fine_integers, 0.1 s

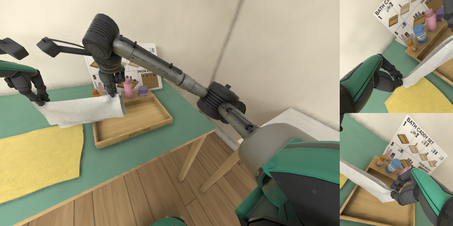R 586 -67 180, 1 1 -100, 99 -13 1, 3, tips 16 37 123, 24 55 126, 7 55 125, -10 43 56, -22 42 51. L 624 135 177, 1 0 -100, -96 30 -1, 1, tips 16 -33 126, 23 -48 125, 6 -50 125, -10 -43 56, -22 -42 51. Base. Head -31 31. Camera 171 -46 426, 61 -44 -66, -50 -86 11
58614,-6689,18033,23626,20698,189,290,1630,3747,12343,2412,5534,12634,657,5540,12502,-1010,4269,5579,-2188,4215,5100,62444,13456,17734,-18609,25254,-131,129,1561,-3260,12554,2329,-4825,12493,629,-4954,12469,-970,-4324,5569,-2189,-4199,5098,0,0,0,-5360,5377

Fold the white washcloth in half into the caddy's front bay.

56287,-11344,18099,23020,21360,57,34,1713,5215,11813,2149,4415,12212,585,4790,12132,-1060,4204,5623,-2149,4214,5106,58955,9023,17685,-19278,24794,3,0,1721,-5671,11712,2060,-3957,12112,538,-4308,12059,-980,-4348,5554,-2139,-4167,5123,1,0,1,-5360,5376
